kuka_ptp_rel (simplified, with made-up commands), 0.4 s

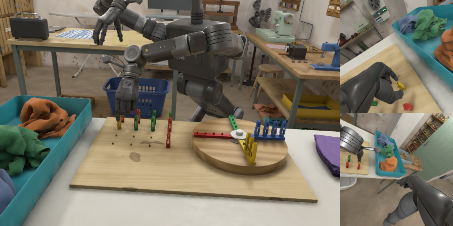R joints 136 53 -90 121 -90 90 -112, 437 -187 273, 0 0 -100, 100 0 0, 96, tips 15 -12 123, 21 106 124, 4 106 125, -13 107 122, -28 104 102. L joints 115 16 -115 83 69 -74 112, 635 75 68, 9 -13 -99, -80 -59 0, 16, tips 15 -25 125, 15 -69 126, 7 -43 74, -10 -40 66, -21 -39 59. Torso joints 189. Base. Camera 1253 773 510, -72 -55 -42, -62 78 4

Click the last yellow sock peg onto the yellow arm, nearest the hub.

R: PTP_REL {A1 0.07, A2 0.00, A3 0.04, A4 0.01, A5 0.05, A6 0.05, A7 0.01}
L: PTP_REL {A1 -2.52, A2 -0.34, A3 -0.87, A4 -0.14, A5 -2.63, A6 1.03, A7 1.88}
L: GRIP(5.1)
L: SET_thumb({thumb_x 0.2, thumb_y -5.6, thumb_z 0.0})
L: SET_index({index_x 1.1, index_y 6.9, index_z 0.1})
